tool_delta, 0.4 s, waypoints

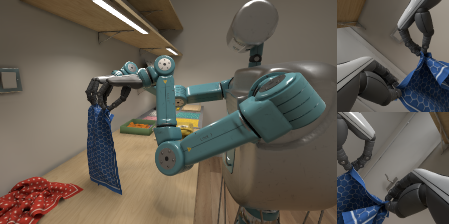R -274 107 625, -24 87 -43, -56 -48 -68, 0, tips 14 41 123, 22 53 125, 4 50 124. L -194 106 530, -45 88 -16, 87 47 14, 0, tips 16 -41 123, 21 -56 125, 4 -56 125. Base. Camera 1220, 0 22 98, 100 -1 0

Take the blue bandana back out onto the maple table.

R520344531512502501500t503510497i498491497m500500500 L569641533492503524500t500492497i500507497m500502498 B500500500
